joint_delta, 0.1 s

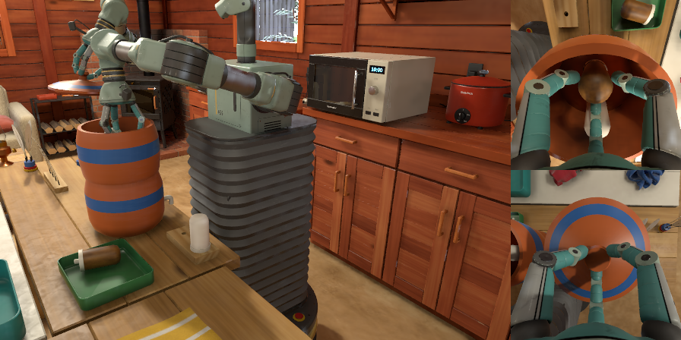R joints 116 58 -71 116 -133 128 -50, 476 -295 428, 54 2 -84, -39 -88 -27, 28, tips 0 -21 145, 21 13 146, -17 11 145. L joints 109 14 -91 92 -119 127 63, 475 43 286, 2 15 -99, 87 48 9, 51, tips 0 33 147, 29 -17 147, -29 -17 147. Torso joints 315. Base. Camera 794 1104 579, -55 -76 -35, -81 59 0

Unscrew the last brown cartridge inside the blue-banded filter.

R503500500500500502499485t501524488i459479467m541481464 L494501502505495498506501t500500500i500500500m501500500 B500500500
